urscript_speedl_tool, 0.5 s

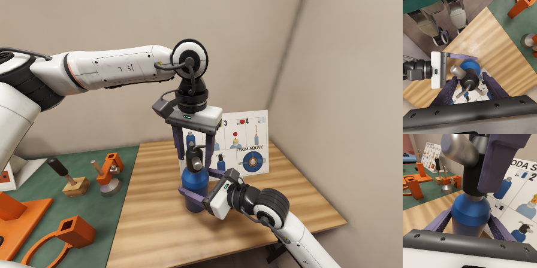R -31 414 283, -70 44 56, 62 0 78, 93. L -21 294 275, 0 100 -1, -92 0 40, 76. Base. Camera 542, 0 60 80, 100 0 0

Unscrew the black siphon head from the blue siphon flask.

speedl(in_tool([0.000, 0.000, 0.000, 0.00, 0.00, 0.00]), a=5) # right
rq_move(89) # right
speedl(in_tool([0.001, -0.001, 0.008, 0.00, 0.00, -0.01]), a=5) # left
rq_move(177) # left
set_base([0.000, 0.000, 0.000])
